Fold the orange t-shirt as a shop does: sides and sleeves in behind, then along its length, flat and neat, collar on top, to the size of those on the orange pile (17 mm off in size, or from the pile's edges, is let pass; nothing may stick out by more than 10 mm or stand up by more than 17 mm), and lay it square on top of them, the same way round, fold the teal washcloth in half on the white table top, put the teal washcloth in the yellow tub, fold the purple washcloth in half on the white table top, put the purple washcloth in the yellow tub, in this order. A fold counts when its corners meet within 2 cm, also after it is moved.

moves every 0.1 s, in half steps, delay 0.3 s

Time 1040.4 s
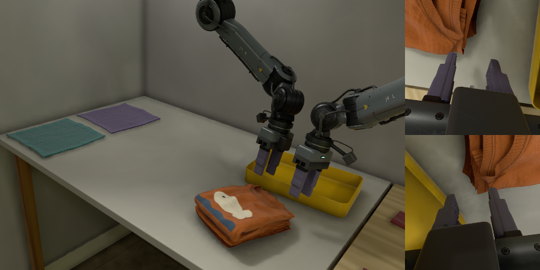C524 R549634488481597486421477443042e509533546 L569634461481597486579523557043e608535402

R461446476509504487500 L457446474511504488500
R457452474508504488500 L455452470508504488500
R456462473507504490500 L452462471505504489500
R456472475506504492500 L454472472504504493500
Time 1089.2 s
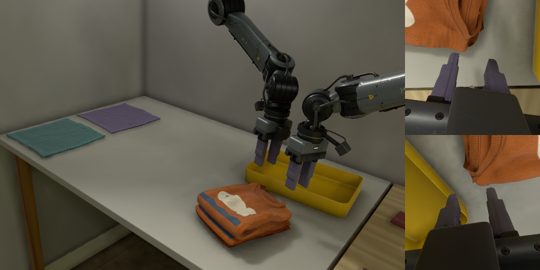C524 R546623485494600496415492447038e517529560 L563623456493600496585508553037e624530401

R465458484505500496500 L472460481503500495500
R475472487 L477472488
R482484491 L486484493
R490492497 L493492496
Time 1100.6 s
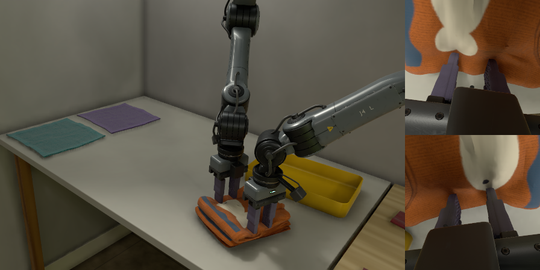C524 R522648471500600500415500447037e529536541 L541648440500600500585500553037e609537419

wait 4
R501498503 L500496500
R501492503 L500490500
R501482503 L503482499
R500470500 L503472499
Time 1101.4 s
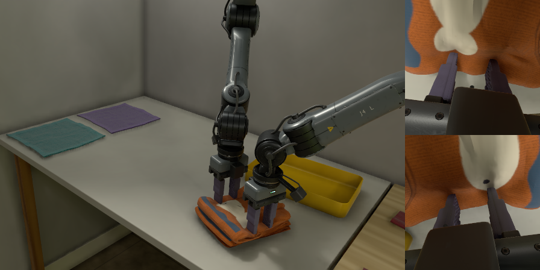C524 R522648471500600500415500447039e529536541 L541648440500600500585500553040e609537419

R500460500 L500460500
R500450500500500500504 L498450499500500500503
R500442500 L500442500
R500436500500500500508 L501436503500500500507
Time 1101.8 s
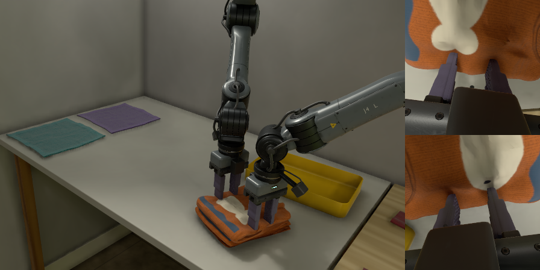C524 R522644471500600500415500447039e529535544 L541644440500600500585500553040e612536418

R502434501 L502434501
R502434501500500500511 L504436502501500498511
R504436502 L504434502
R504436502500500500503 L503436504500500500503
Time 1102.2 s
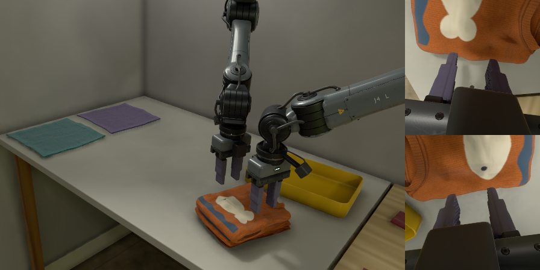C524 R522631471500600500415500447039e530533551 L541631440500600500585500553040e618535416

R505442503 L504442502
R505448503 L504448502
R504458502 L503456504
R501466503500500500503 L503466504
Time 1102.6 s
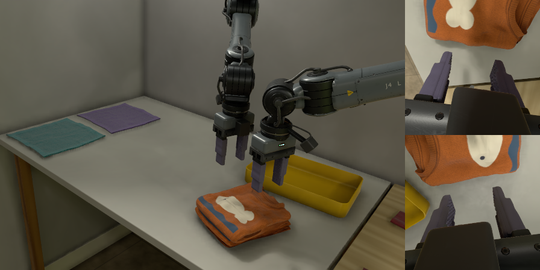C524 R522616471500600500415500447053e530531557 L542616441500600500585500553054e623533413

R502478501 L502480501
R502488501 L502488501500500500503
L500494500
R500498500
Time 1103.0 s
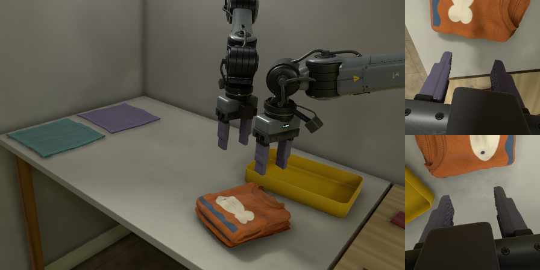C524 R523606472500600500415500447056e530530560 L542606441500600500585500553054e626532411

hold
hold
hold
hold
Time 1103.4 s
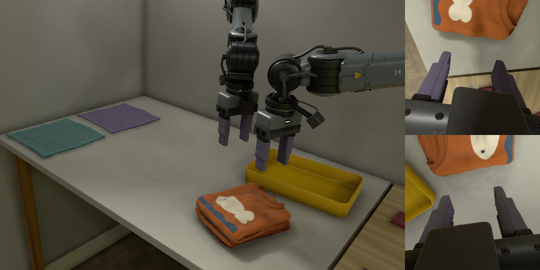C524 R523605472500600500415500447056e530529560 L542605441500600500585500553057e626531411

B501500499
B503500493
B507500485
B511500477
B515500469
B519500461
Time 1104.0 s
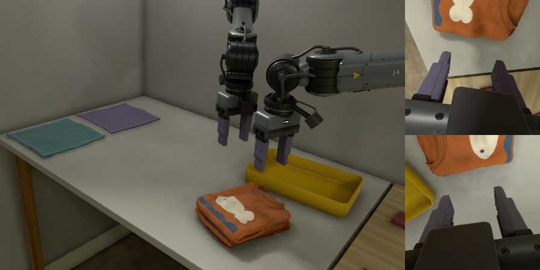C524 R523605472500600500415500448056e530530560 L541605441500600500585500552057e625531410

B522500454
B525500448
B528500443
B530500437
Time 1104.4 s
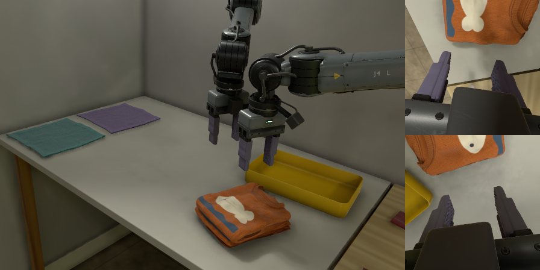C524 R516605473500600500410500457056e533529560 L531605440500600500590500543057e613531402

B532500432
B534499428
B536499425
B537499422
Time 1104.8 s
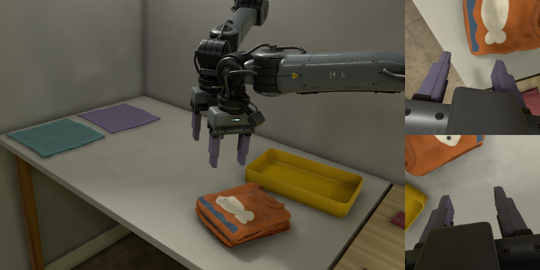C524 R505605476500600500403500475056e537530559 L514605441500600500597500526057e589531389

B538499420
B539499419
B539499418
B539499419
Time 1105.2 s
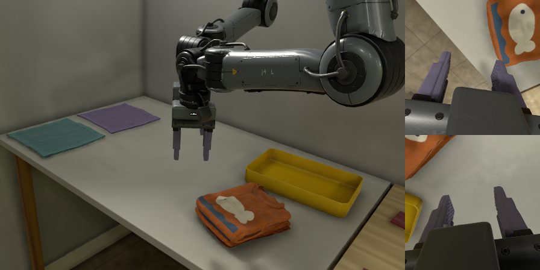C524 R491605485500600500400500501056e545530555 L491605448500600500600500499057e544531378

B538499421
B537499423
B535499425
B534499429
